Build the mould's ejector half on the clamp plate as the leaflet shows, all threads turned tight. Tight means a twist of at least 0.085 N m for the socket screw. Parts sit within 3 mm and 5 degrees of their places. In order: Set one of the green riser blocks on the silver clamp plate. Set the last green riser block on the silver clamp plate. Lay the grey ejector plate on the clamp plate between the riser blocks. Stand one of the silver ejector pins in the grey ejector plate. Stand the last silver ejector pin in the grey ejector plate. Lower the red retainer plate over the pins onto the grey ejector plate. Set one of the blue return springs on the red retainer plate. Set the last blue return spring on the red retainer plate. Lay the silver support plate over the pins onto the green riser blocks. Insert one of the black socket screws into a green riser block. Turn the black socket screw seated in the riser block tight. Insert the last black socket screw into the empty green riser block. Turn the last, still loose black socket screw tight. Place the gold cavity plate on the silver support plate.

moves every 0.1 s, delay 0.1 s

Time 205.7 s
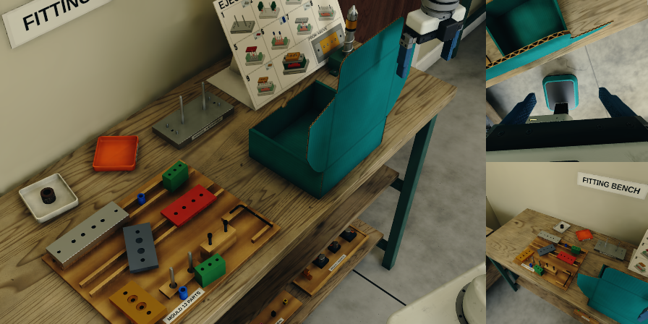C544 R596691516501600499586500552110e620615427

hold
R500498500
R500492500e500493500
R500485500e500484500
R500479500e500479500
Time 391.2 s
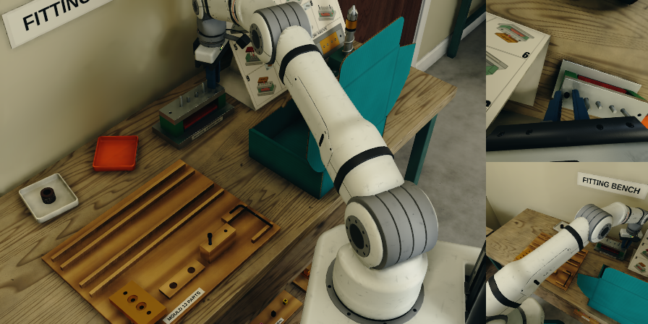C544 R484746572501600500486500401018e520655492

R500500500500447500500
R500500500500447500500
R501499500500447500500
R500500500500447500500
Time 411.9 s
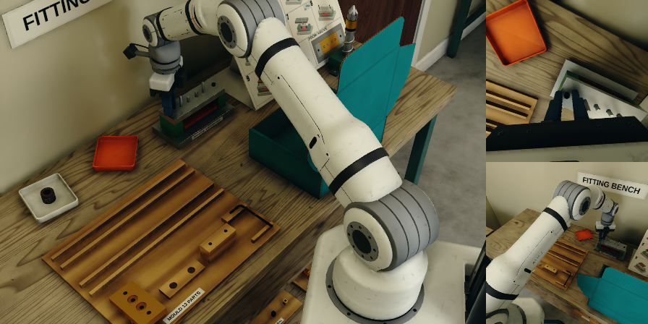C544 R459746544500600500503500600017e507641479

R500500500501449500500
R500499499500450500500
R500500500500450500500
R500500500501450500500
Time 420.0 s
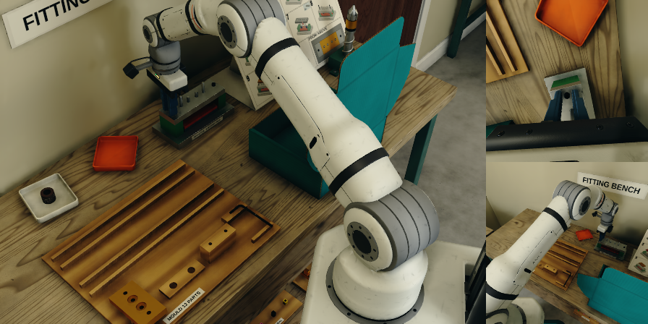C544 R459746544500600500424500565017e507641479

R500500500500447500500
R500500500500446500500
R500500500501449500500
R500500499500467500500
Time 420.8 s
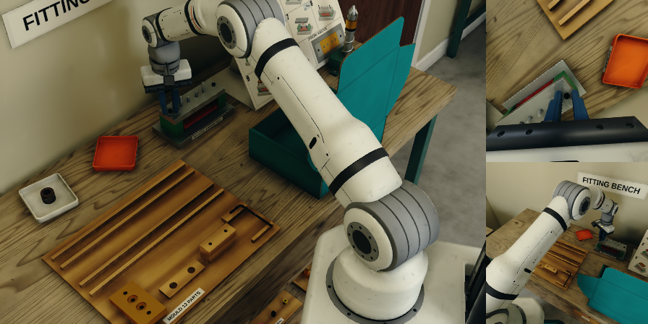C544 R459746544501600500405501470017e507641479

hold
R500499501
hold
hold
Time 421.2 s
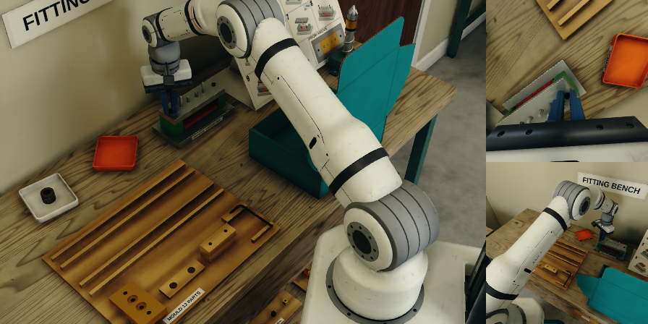C544 R459746544501600500404501471008e507641479

hold
R500499500500502500500
R500499500500520501500
R500499500500541501500
R500499500500551500500
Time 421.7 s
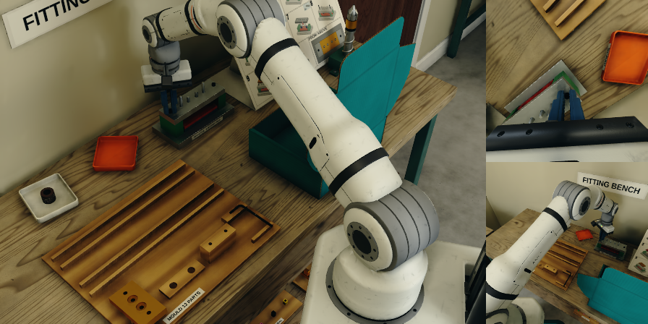C544 R459746544500600500401500483008e507641479

R501499500500553500500
R501499500500554500500
R501499500500554500500
R501499500500554500500
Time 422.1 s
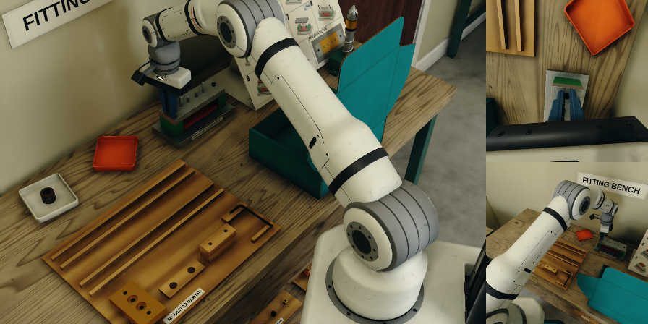C544 R459746544500600500419500558008e507641479

R501499500499554500500
R501499500499553501500
R501499500500553501500
R501499500500554500500
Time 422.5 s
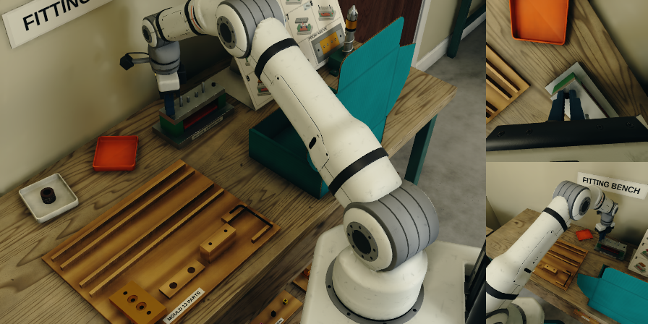C544 R459746544500600500496500600008e507641479

R501499500499554500500
R501499499499554500500
R501499499499554500500
R501499499500553500500
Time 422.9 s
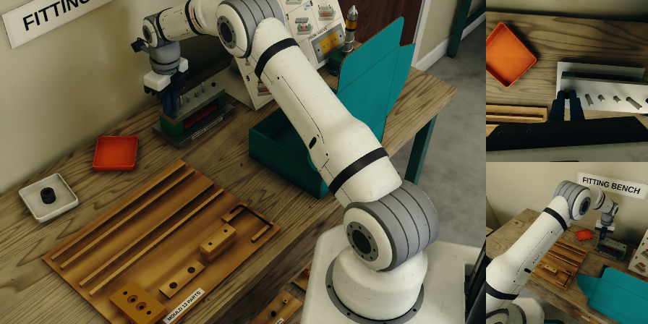C544 R459746544500600500570500571008e507641479

R501499499499553500500
R501499499499554500500
R501499499500554500500
R501499499500554500500
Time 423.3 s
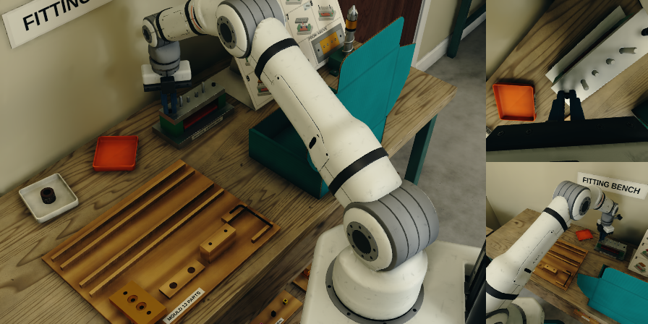C544 R459747544500600500600500499008e507641479

R500499499499554501500
R500499499499553501500
R500499499500553500500
R500499499500554500500
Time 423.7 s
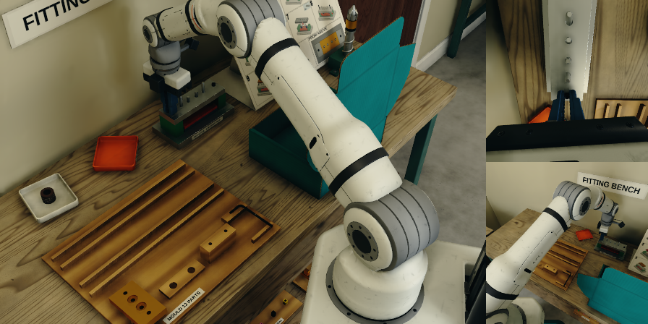C544 R459747544500600500568500427008e507641479

R500499499500554501500
R500499499500554501500
R500499500499553500500
R500498500499553500500
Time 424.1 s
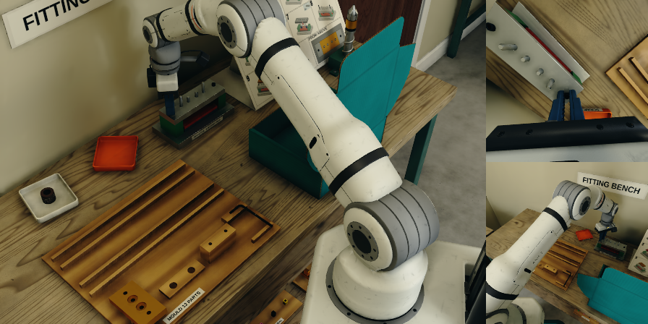C544 R459747544500600500493500400008e507642479

R500498500500551501500
R500498500500534501500
R500498500500513500500
hold
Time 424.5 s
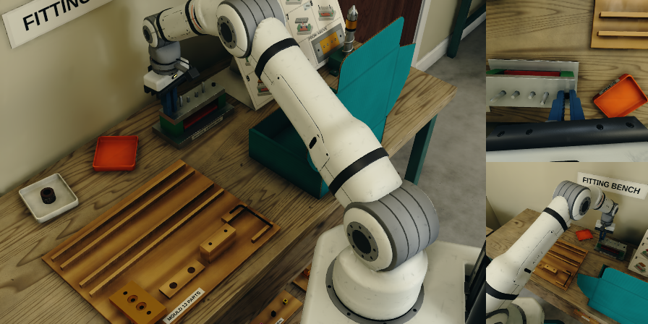C544 R459747544500600500438500421008e507641479

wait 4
R500497500
hold
hold
R500497500500500500510
R500497500500500500509
hold
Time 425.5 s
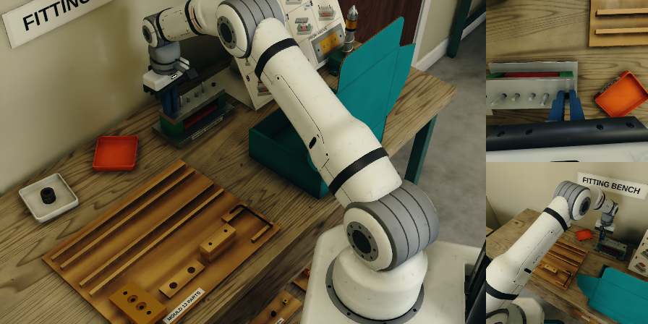C544 R459747544500600500438500421010e507641479

hold
R501500499500500500500
hold
hold
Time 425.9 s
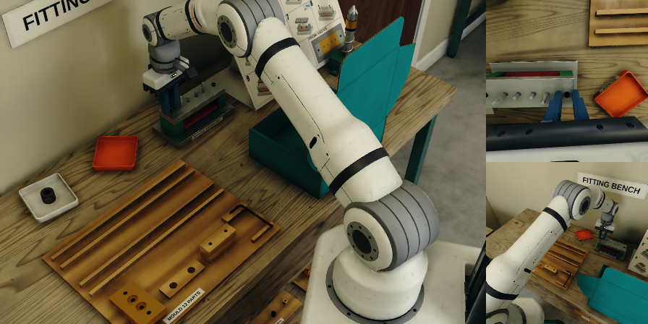C544 R459746544500600500438500421017e507641479

R501501500
R500502500500490500500
R500501500500469500500
R500500500500453500500
R500500500500447500500
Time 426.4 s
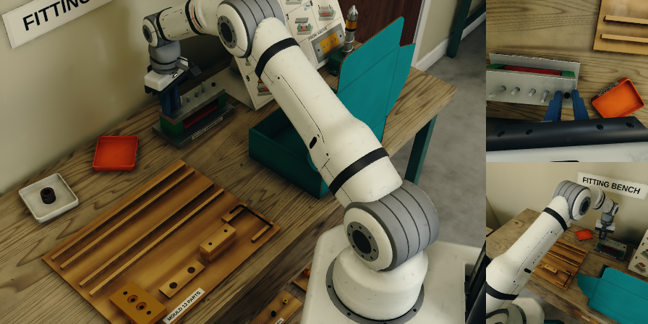C544 R459746544500600500465500406017e507641479

R500500500501446500500
R500499500501446500500
R500499499500446500500
R501500500500447500500
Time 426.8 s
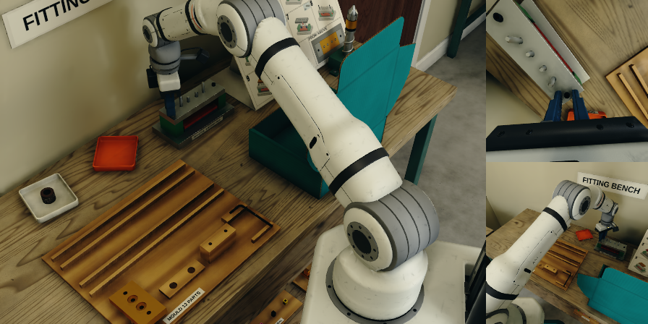C544 R459746544500600500534500406017e507641479

R501500500500447500500
R500500500500446499500
R500500500501446499500
R500500500500447500500
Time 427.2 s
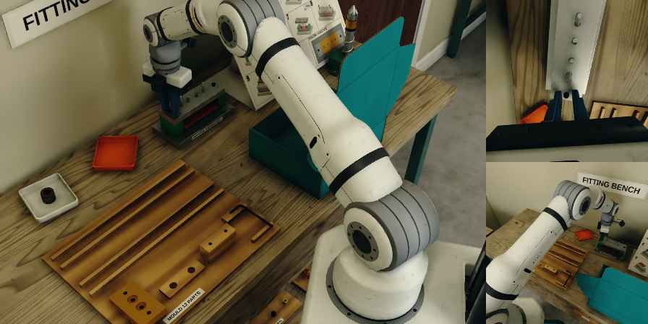C544 R459746544501600500595500470017e507641479

R500499500500447500500
R500499500500446500500
R500500500500446500500
R500500500500447500500
